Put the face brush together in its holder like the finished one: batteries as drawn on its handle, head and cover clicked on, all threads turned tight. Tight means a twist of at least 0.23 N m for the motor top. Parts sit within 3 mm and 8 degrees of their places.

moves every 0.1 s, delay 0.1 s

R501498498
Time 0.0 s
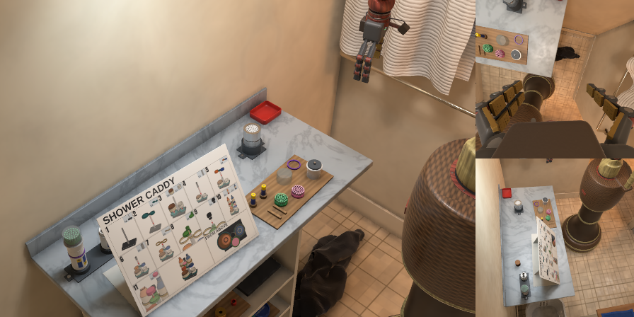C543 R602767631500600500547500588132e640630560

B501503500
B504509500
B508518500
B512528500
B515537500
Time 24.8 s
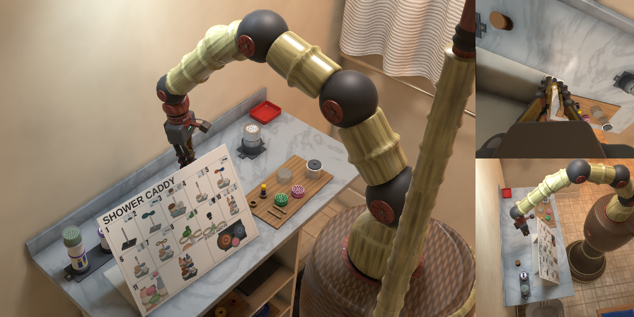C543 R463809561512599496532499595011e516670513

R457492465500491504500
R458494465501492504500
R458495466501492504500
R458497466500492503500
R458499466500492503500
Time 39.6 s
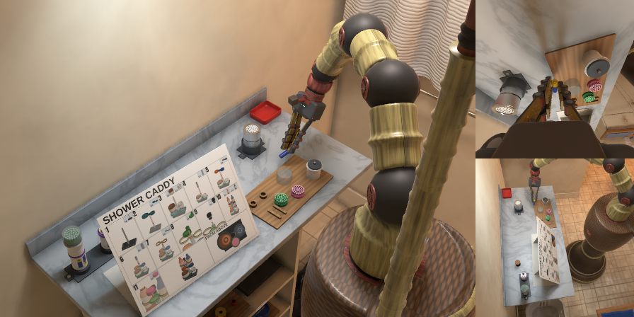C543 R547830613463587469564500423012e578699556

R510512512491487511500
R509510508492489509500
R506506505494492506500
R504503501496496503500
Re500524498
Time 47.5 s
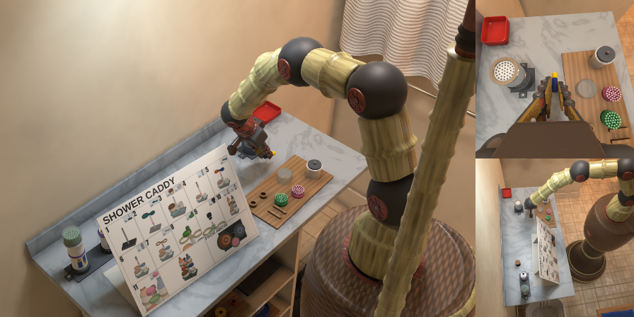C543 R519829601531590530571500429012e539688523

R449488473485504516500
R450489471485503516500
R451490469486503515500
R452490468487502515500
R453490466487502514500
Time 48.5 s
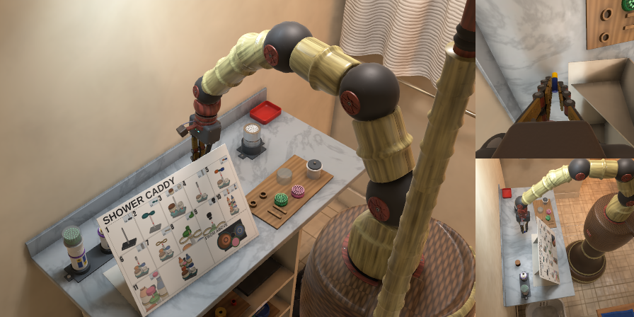C543 R470819569485598485565499424012e531680520

R456489462489501513500
R457490462489501513500
R457490462489502513500
R457491461490502513500
R458491461490502513500
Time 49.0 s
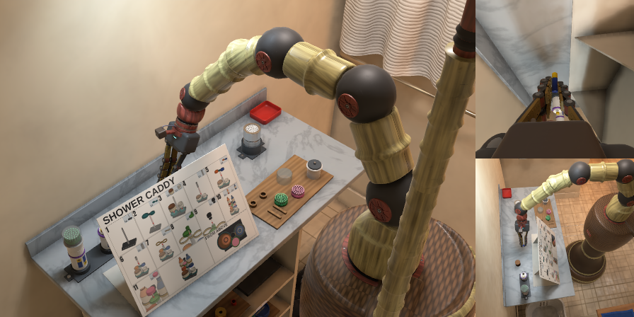C543 R449815552466589470564498423012e527681517

R458491461490502513500
R460491463490502512500
R464492464491501511500
R472493472493501510500
R480494481495501507500
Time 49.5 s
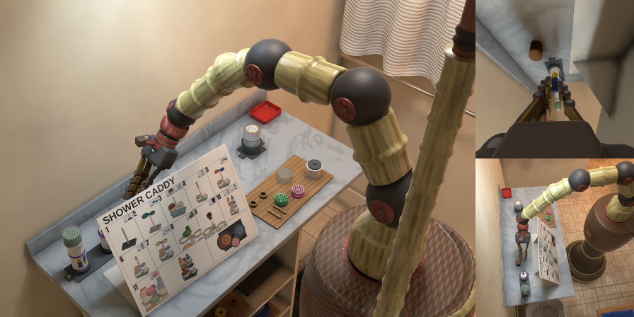C543 R427811532448574457562499422012e521686512

R491496490497501504500
Re500516497
hold
Re499512499
Re498510500
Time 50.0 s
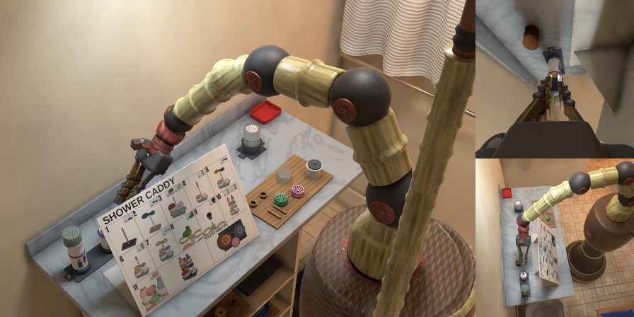C543 R425810530445571456562499421012e521688511

R500499499
hold
R501498499
Re499509501
hold
hold
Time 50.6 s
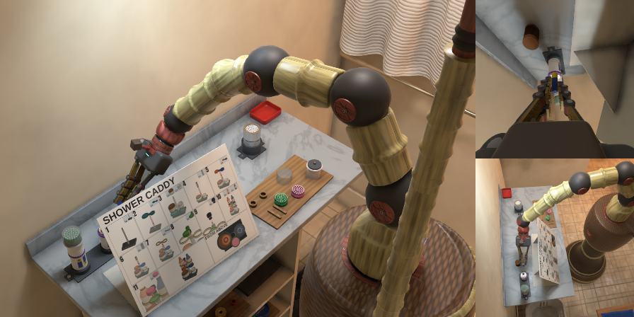C543 R425810530445571456561499421012e522689511

R493499493500501501500
R485499486501502502500
R482500483502502502500
R483501484502502501500
R488504489
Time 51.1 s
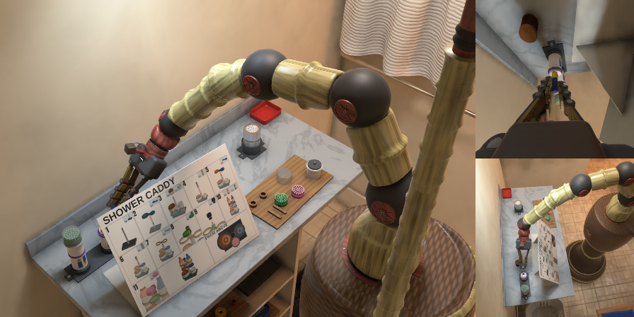C543 R419811525443570458560501420012e519689507

R494506494500501501500
R499504498
hold
hold
hold
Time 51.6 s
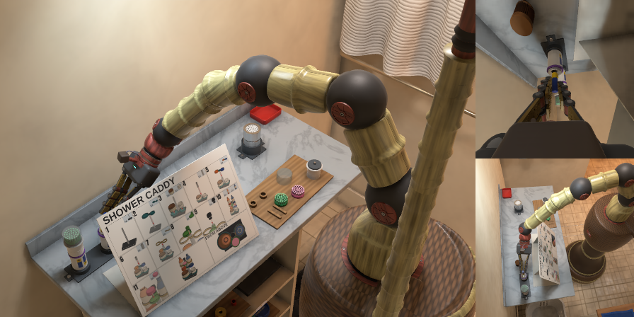C543 R416813522442570459559502419012e517691506

hold
hold
R501498501
hold
R502498501
hold
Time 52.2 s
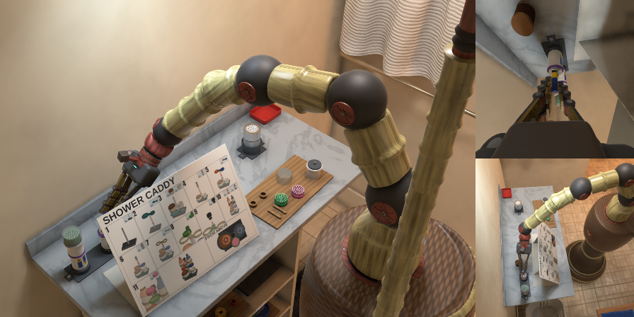C543 R416813523442570459559502419012e517691506

hold
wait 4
R500500499
R500502499
R500502499
R500502499
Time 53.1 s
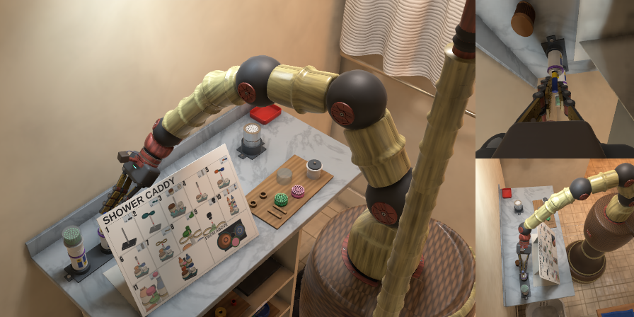C543 R416814523442570459559502419012e517692506

R501502499
R502503499
hold
hold
hold
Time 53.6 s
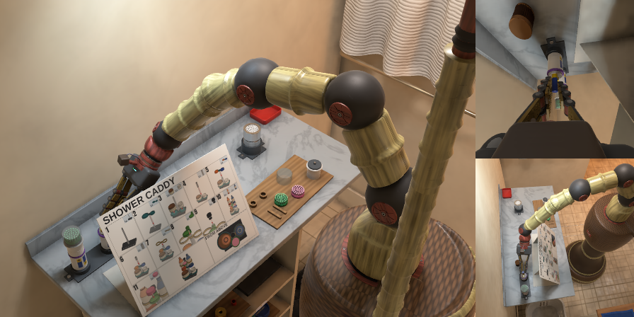C543 R416816522442570459559502419012e517693506

hold
R501503500
R501508500
R501510499
R501508500
R501504500
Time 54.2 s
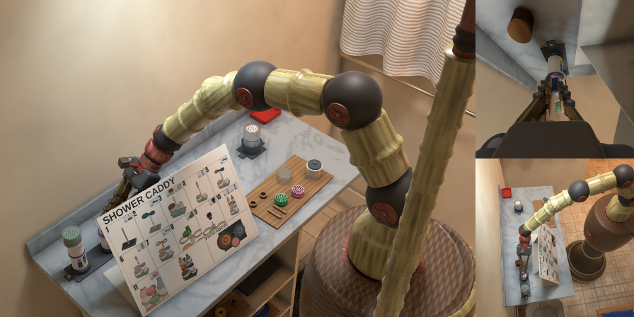C543 R415820522442570459559501419012e516697507

hold
hold
hold
R502498499500500500511
hold
hold
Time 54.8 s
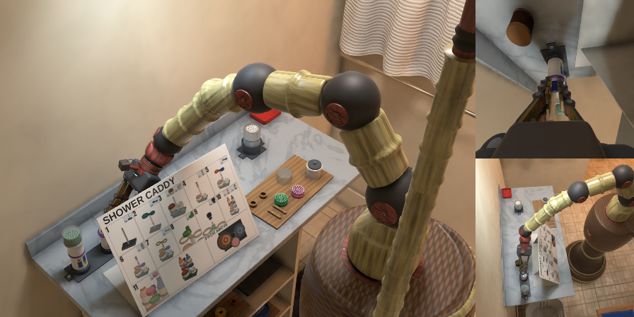C543 R416821522442570459559502419012e516697507

hold
R501498500
hold
hold
hold
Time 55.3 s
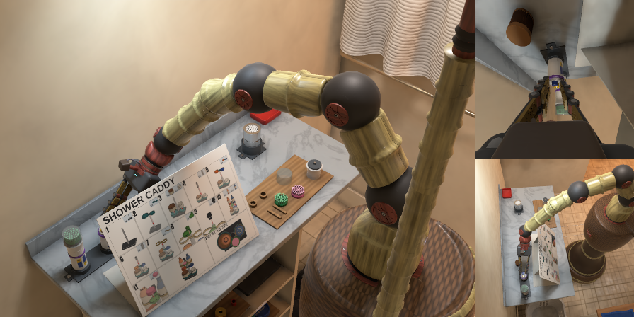C543 R415821522442570459559502419024e516697507

R502487500e501498500
R504477502501498500540e503492499
R516474512502490499540
R531482521503480496540
R540491531504474495540
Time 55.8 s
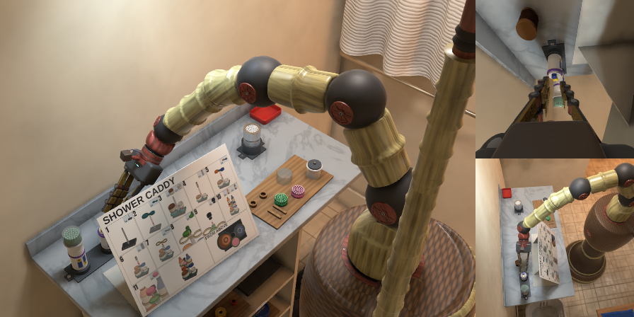C543 R422812527449573454569503428024e518692510

R545498536505471495540
R548501537505470496540
R548499536506469496538
R548499535507469497500
R548498535508468498500
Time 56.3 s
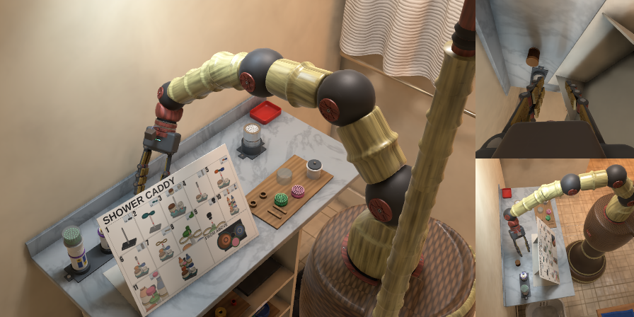C543 R445812546482581443596503474057e519698523

R548499535508468498500
R547498535508467499500
R547498535508467500500
R547498535508467501500
R547498534509466502500
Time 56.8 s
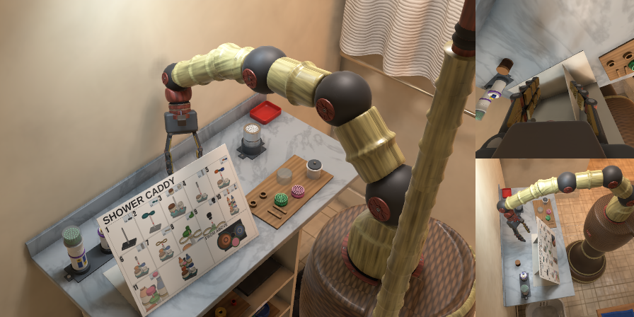C543 R469812566512588454595503531069e522699528

R548498532509465503500
R550498530508465504500
R551500527507464504500
R553501524507463505500
R554501521506463506500
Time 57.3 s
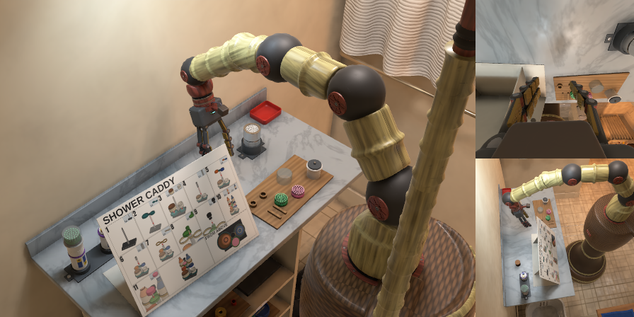C543 R494813582526594480558502582069e531688527

R555502518505463507500
R555503516503463508500
R555504513502464508500
R555504511501465508500
R555505509501466507500
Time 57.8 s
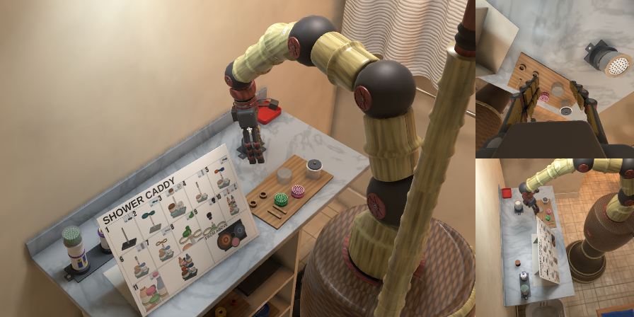C543 R523815591517598499496502600069e549676523

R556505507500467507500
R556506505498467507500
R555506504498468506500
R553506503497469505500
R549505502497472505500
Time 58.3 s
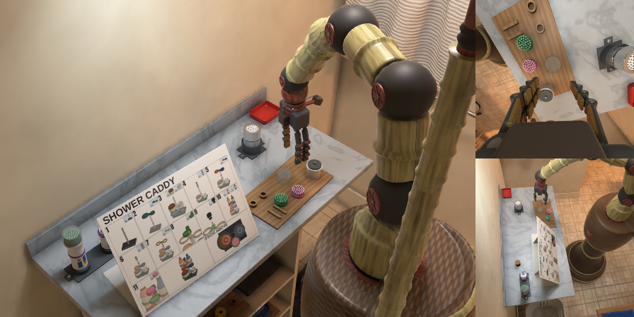C543 R552819595504600503441500580069e567671526

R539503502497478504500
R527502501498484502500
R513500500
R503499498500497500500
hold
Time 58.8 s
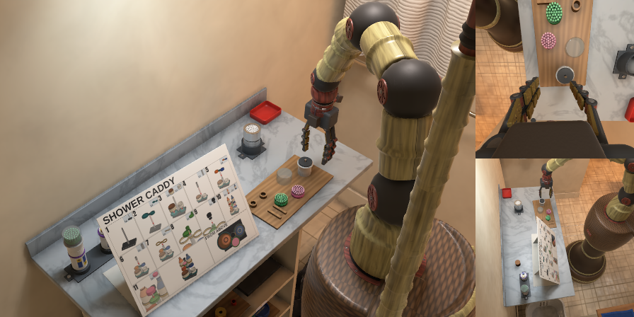C543 R564821596499600500423500564069e575672528

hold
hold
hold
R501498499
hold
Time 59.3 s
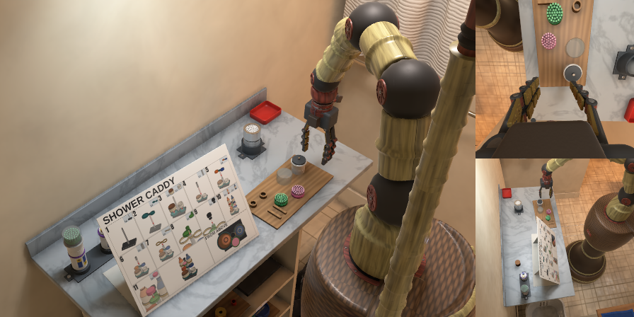C543 R564821596500600500423500563069e575672528

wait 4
R500498498
hold
hold
hold
R487495504
R475493509
R470496512
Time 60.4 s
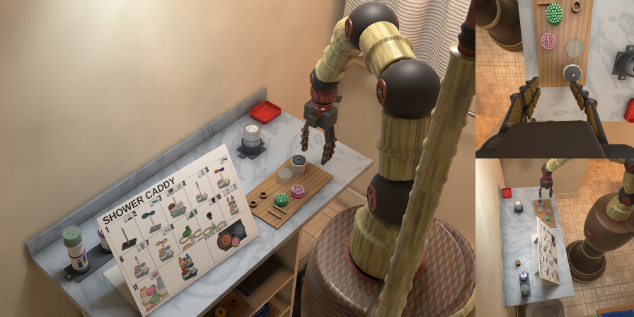C543 R561820597499600500423500564069e572672529

R474501509
R484501505
R495499501501500500500
hold
hold
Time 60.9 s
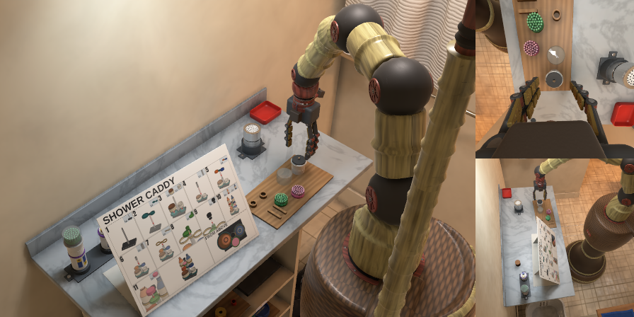C543 R551820601500600500423500563069e568675531

hold
hold
hold
hold
hold
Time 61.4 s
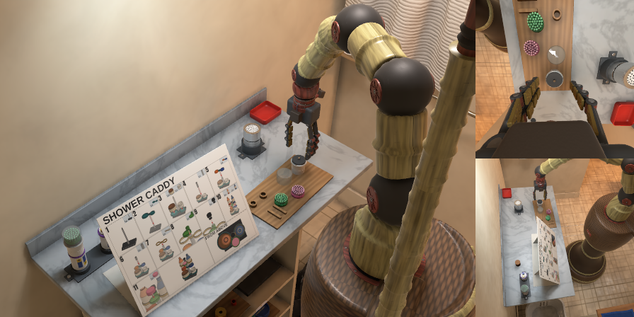C543 R551820601500600500423500563069e568675531

R501507499
R501517499500501500500
R501524499
R501523499
R501518498
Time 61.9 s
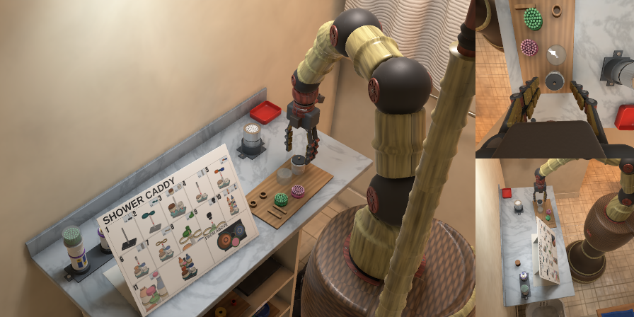C543 R552827601500600500423500564069e568679533

R501512498
R500504498
R500500498
hold
R501498498500500500476
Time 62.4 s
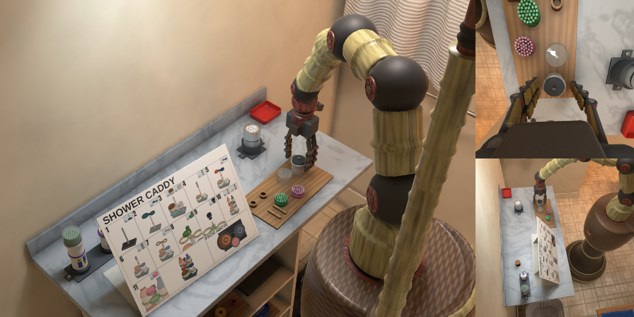C543 R552833601500600500423500564069e567683535

R501498499
hold
hold
hold
hold
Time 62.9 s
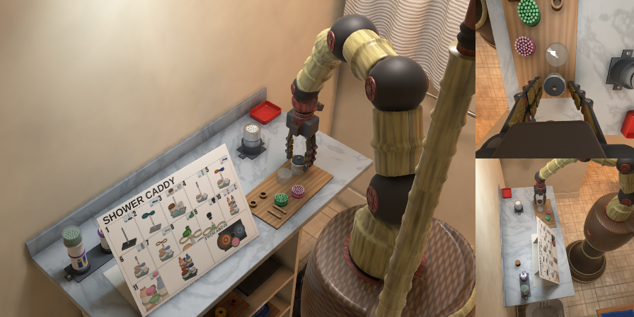C543 R552833601500600500423500564052e567683535

hold
hold
hold
R500498498500500500495
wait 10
R500487499
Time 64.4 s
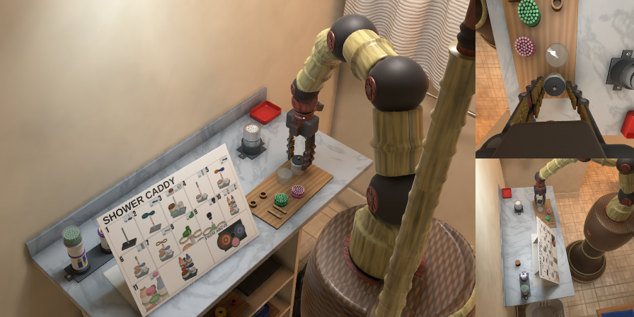C543 R552833601500600500423500564049e567683535

R498475498500499500500
R489465496500496500500
R476465491499492501500
R462470487499487501500
R452478484499484501500
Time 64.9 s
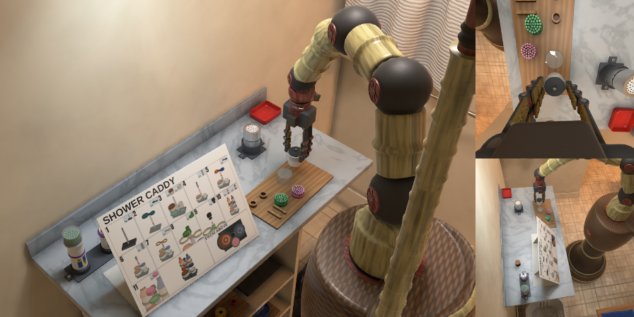C543 R545820599499600500418500558049e564673529

R448482482499482500500
R448483483499482501500
R449483482498482501500
R449485481498483501500
R448486480499482501500
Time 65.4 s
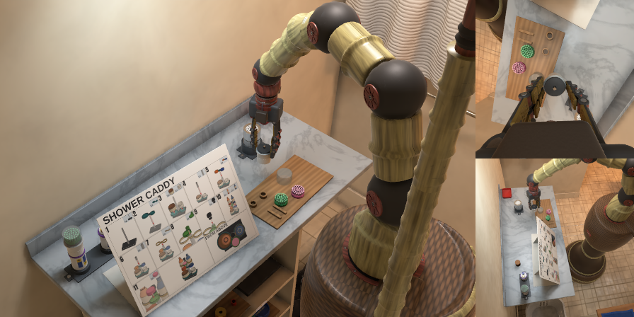C543 R517811589500600498404501529049e551669523

R448488479499482501500
R448490478499482501500
R448492477499482501500
R449491476500483501500
R450492474500483501500
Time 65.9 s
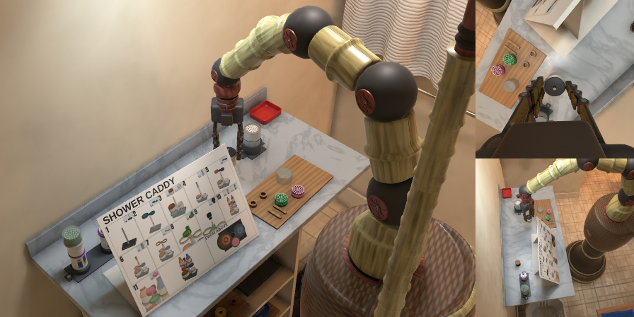C543 R490806578501600496400501496049e537670516

R451492472500483501500
R452492470500484501500
R454493467500485501500
R454493466500485501500
R455494466501485501500
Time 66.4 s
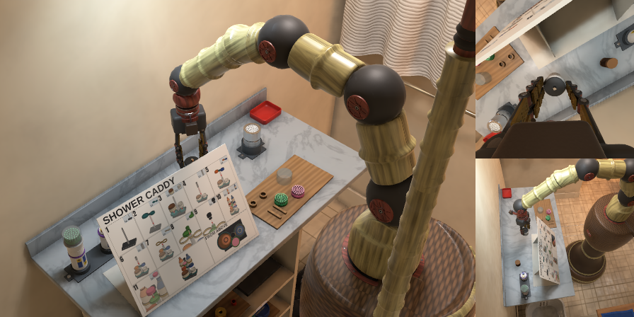C543 R464803563502600497406501467049e525671508

R456497465501485501500
R455498465500485501500
R455499464500486501500
R457502464500486501500
R457502464500486502500
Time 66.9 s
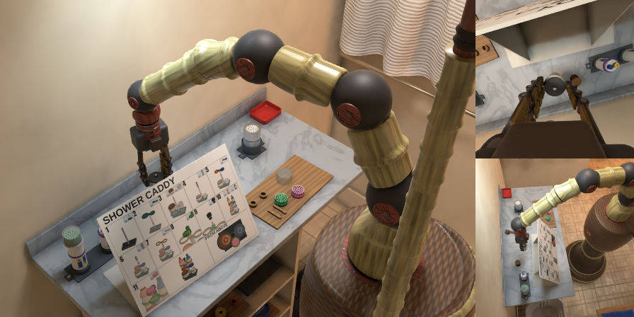C543 R440803544502600499418501443049e512675498

R458504464500486502500
R458505464500487501500
R460506466500488501500
R462505469500488501500
R472503476500491502500
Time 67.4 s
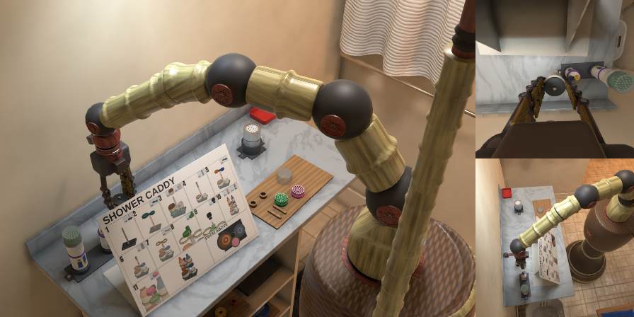C543 R417807525501600500434501425049e499684490

R482501483500494502500
R492499492500497501500
hold
hold
hold
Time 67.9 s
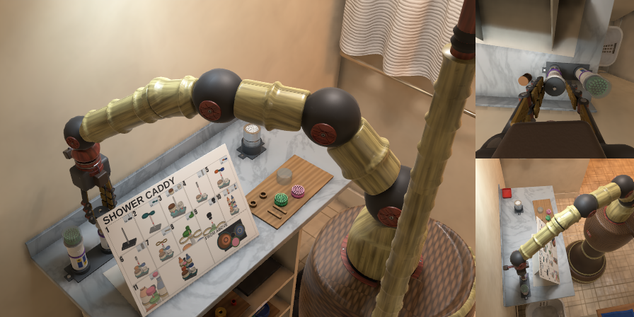C543 R410808518500600500440501420049e497687487

hold
hold
R502498501
R503498502
Re505522500
Re505523499
